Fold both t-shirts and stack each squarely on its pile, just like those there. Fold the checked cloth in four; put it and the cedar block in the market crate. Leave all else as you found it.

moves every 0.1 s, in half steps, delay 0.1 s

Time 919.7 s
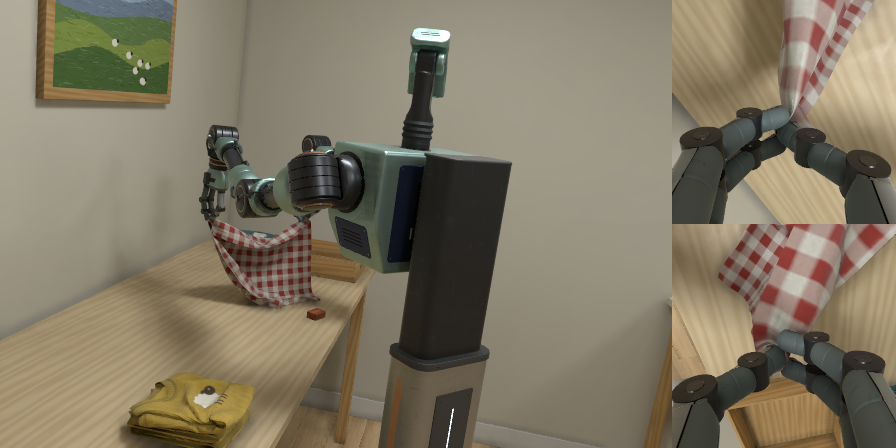C511 R485593747492599511405489529000t500493643i512503645m488504644e539562683 L420591702492599511567514427000t500504642i512495645m488495644e460561629

R502458496e500454503 L502458496e496454501
R502448496e498446504 L502448496e496446501
R502442496e498442504 L502442496e494442502
R503442497e498442504 L502442496e496440501
R503450497e500446503 L502450496e496444501
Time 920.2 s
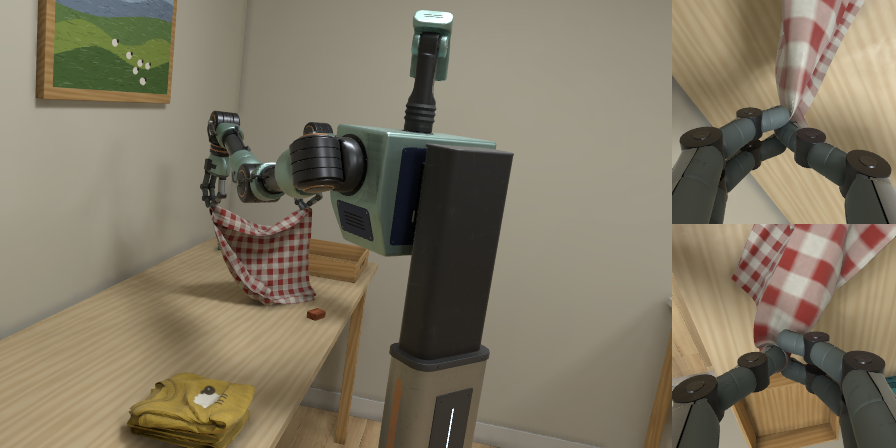C511 R485580747492599511405489529000t500493643i512503645m488504644e539550684 L420579702492599511567514427000t500504642i512495645m488495644e460549629

R503452497e500446503 L502452496e496446501
R502450496e500446503 L502450499e496444501
R502452496e500448503 L503452497e496448501
R502456496e500450503 L502456496e497452500
R503454497e500448503 L502454496e497450500
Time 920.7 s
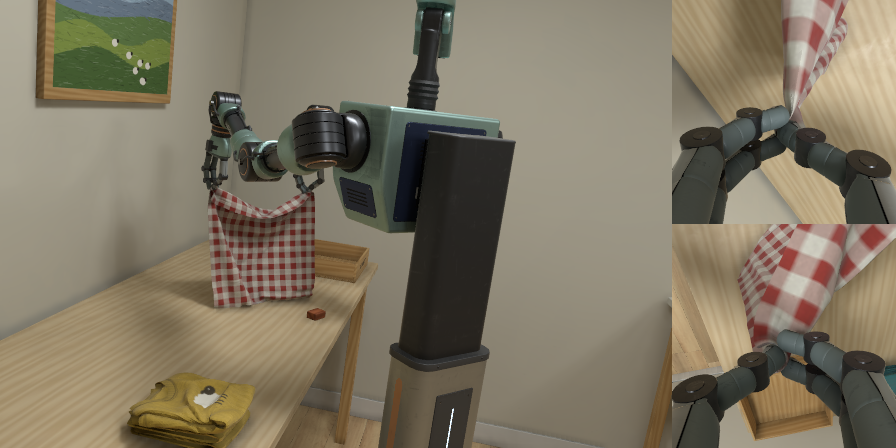C511 R485570747492599511405489529000t500493643i512503645m488504644e539540684 L420568702492599511567514427000t500504642i512495645m488495644e460539629

R503452497e500446503 L502452496e496446501
R503452497e500446503 L503454497e497446500
R502452496e500446503 L503452497e496446501
R502454496e500448503 L502452496e496448501
R502452496e500448503 L502452496e496448501
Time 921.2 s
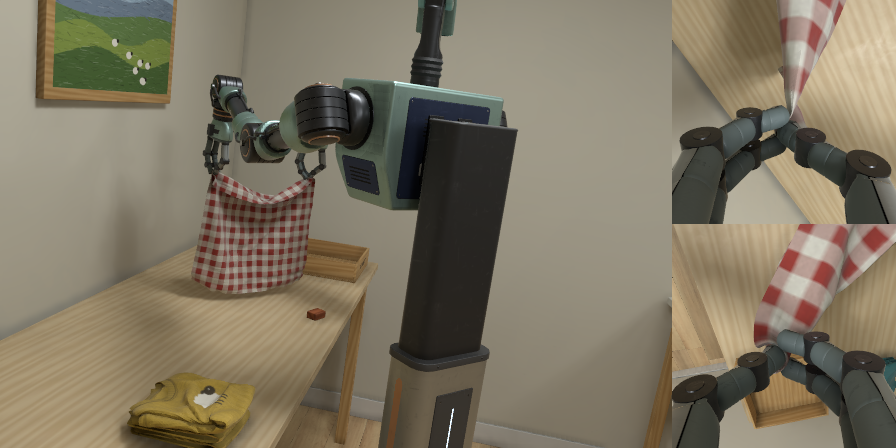C511 R485557747492599511405489529000t500493643i512503645m488504644e539526684 L420556702492599511567514427000t500504642i512495645m488495644e460525629

R503456497e500450503 L502456496e497450500
R503456497e500448503 L502456496e497450500
R503456497e500448503 L503456497e497448500
R502458496e500450503 L503458497e497450500
R502466496e501456502 L502466496e497456500
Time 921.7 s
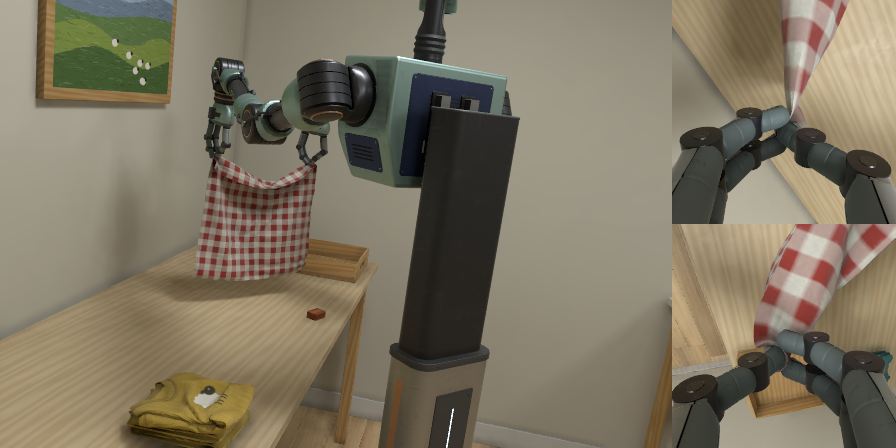C511 R485546747492599511405489529000t500493643i512503645m488504644e539515683 L420545702492599511567514427000t500504642i512495645m488495644e460514629

R502480496e501470502 L503480495e497470500
R503490497 L502490496
hold
hold
hold
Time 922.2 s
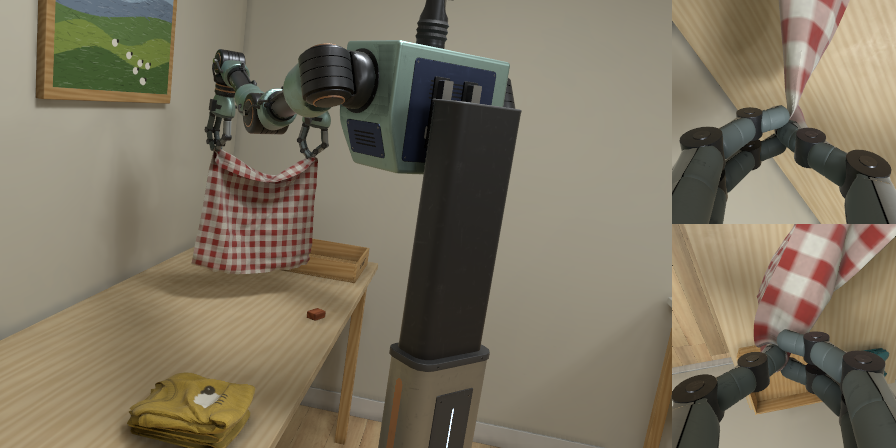C511 R485543747492599511405489529000t500493643i512503645m488504644e539512683 L420541702492599511567514427000t500504642i512495645m488495644e460511629

hold
hold
hold
hold
hold
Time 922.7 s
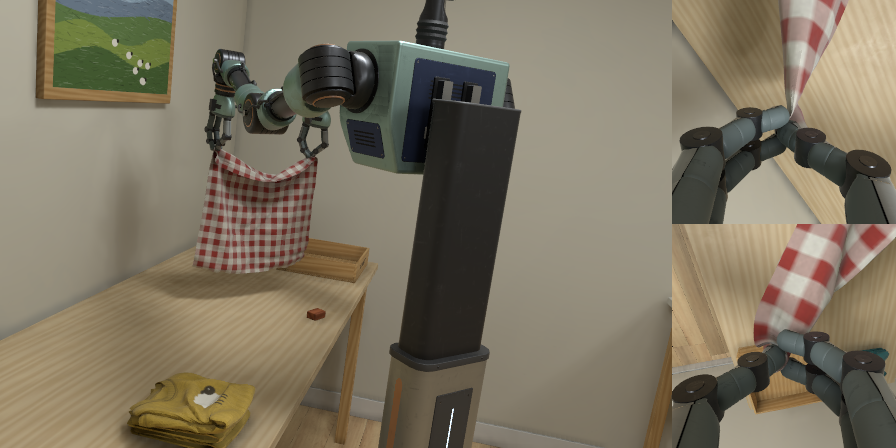C511 R485542747492599511405489529000t500493643i512503645m488504644e539512683 L420541702492599511567514427000t500504642i512495645m488495644e460511629

hold
hold
hold
hold
hold
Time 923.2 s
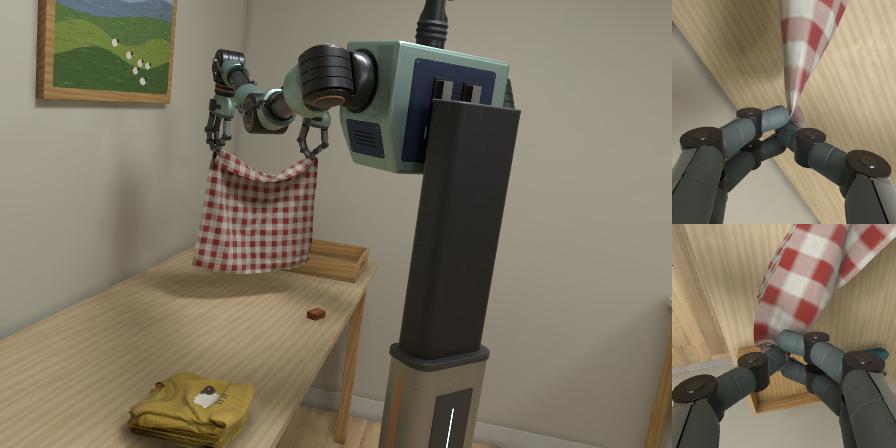C511 R485542747492599511405489529000t500493643i512503645m488504644e539512683 L420541702492599511567514427000t500504642i512495645m488495644e460511629

hold
hold
hold
hold
hold
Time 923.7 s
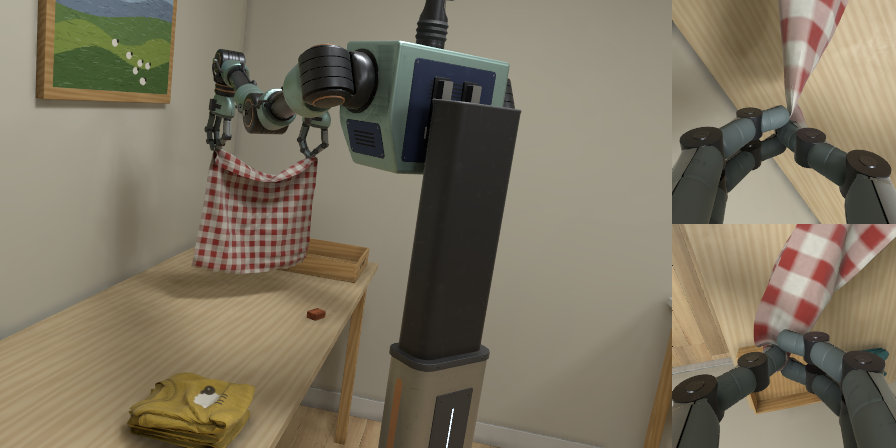C511 R485542747492599511405489529000t500493643i512503645m488504644e539512683 L420541702492599511567514427000t500504642i512495645m488495644e460511629

B496498503
B491494508
B484489514
L509494492 B478484520
B472481524
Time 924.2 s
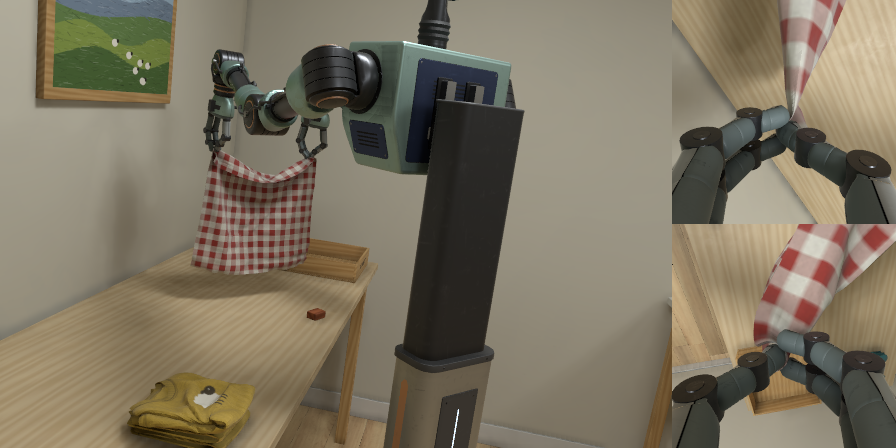C511 R484543743492599511404490526000t500493643i512503645m488504644e542513680 L420542697492599511569514429000t500504642i512495645m488495644e465512623

B466477529
B460473534
B457469539
B453467542
B449464546
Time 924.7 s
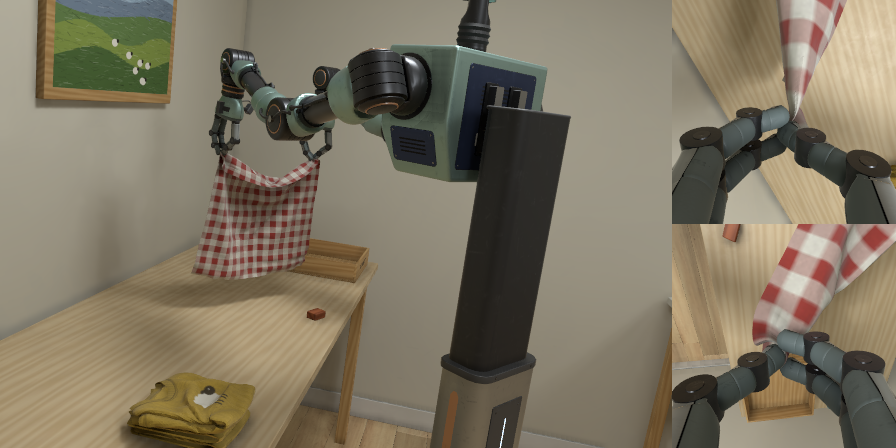C511 R488542728491599510402489516000t500493643i512503645m488504644e550512672 L429541675490599510576514437000t500504642i512495645m488495644e479512608

B446461549
B443458552
B441458552
B439457554
B439456555
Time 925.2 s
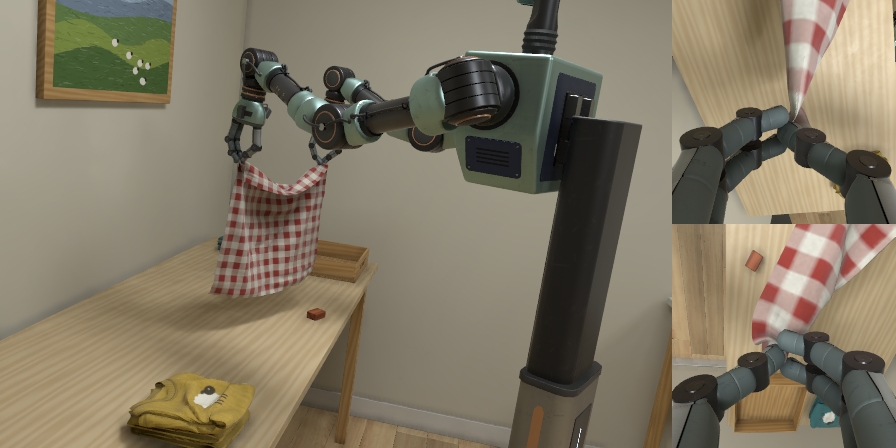C511 R497542701489599508401490497000t500493643i512503645m488504644e571512658 L450541638489599508587514453000t500504642i512495645m488496644e516511580

B440456555
B439455555
B441457553
B442458552
B444460550
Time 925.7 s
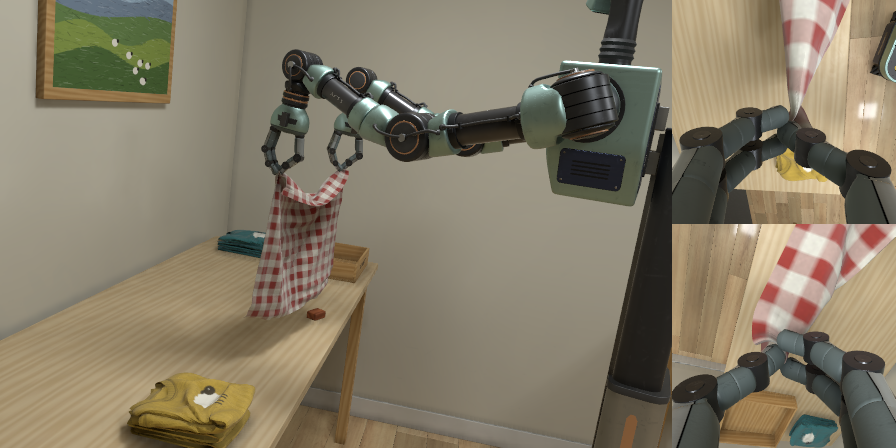C511 R510542679488599506403490479000t500493643i512503645m488504644e588512650 L475541609487599506594514469000t500504642i512495645m488496644e545511565

B448463546
B452466543
B455469540
B460472536
B465476531
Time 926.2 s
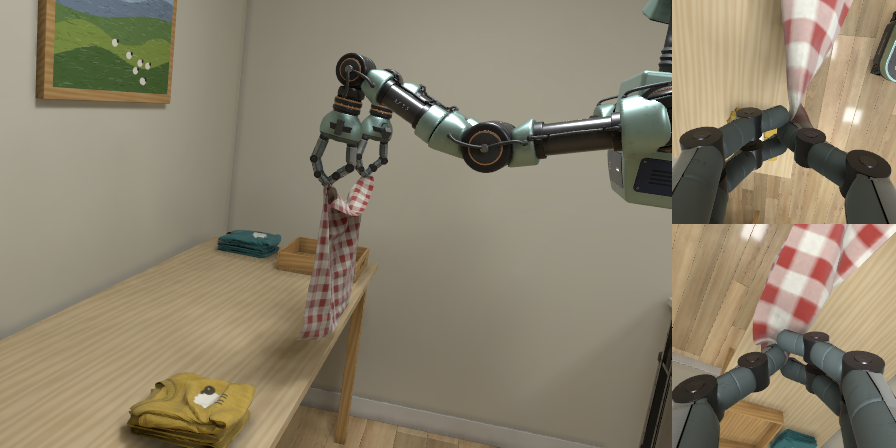C511 R527542660487599504408489462000t500493643i512503645m488504644e610512645 L505541584486599504598514486000t500504642i512495645m488496644e584511553

B472480526
B476484521
B482488516
B489493509
hold
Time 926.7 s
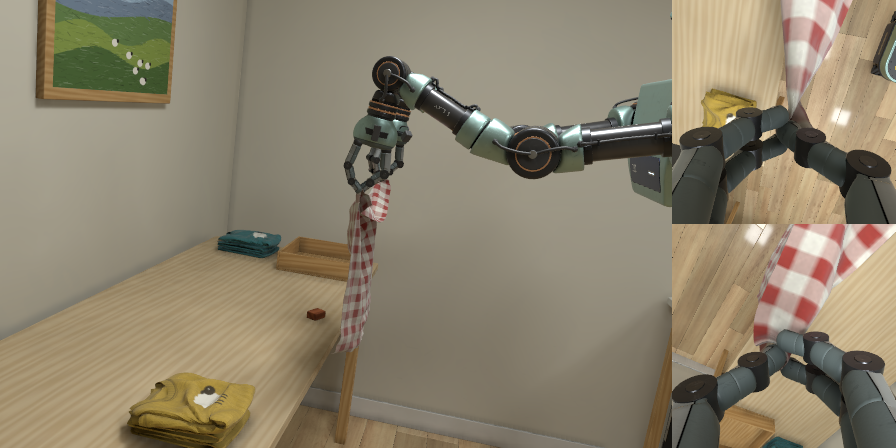C511 R535542652487599503411489455000t500493643i512503645m488504644e618512644 L519541575486599502599514494000t500504642i512495645m488496644e599511550

hold
hold
hold
hold
hold
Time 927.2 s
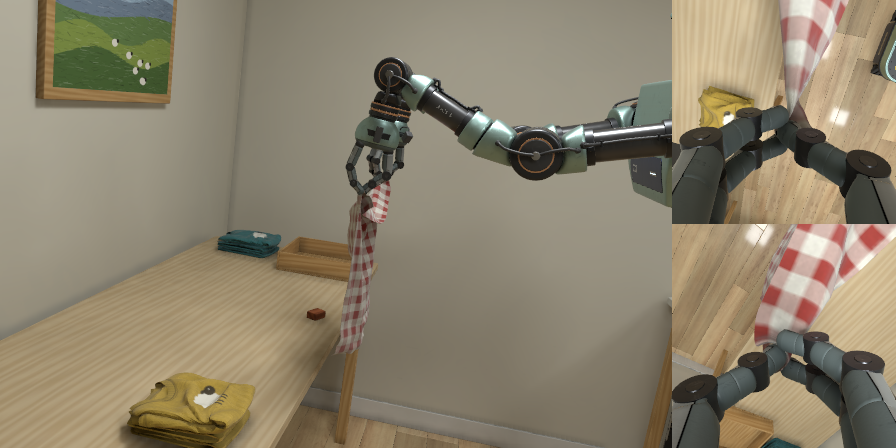C511 R534543652487599503411490455000t500493643i512503645m488504644e618512644 L518542575486599502599514494000t500504642i512495645m488496644e599511550

hold
hold
hold
hold
hold
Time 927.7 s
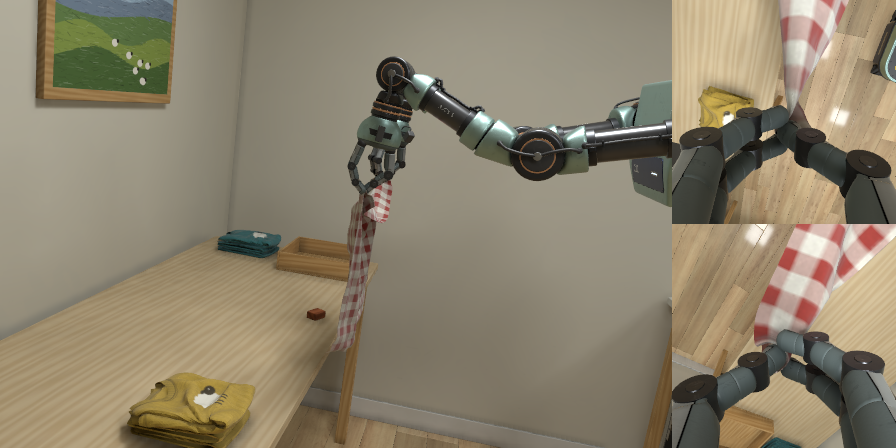C511 R535542652487599503411489455000t500493643i512503645m488504644e618512644 L519541575486599502599514494000t500504642i512495645m488496644e599511550

hold
hold
hold
hold
R504502499 L504502499
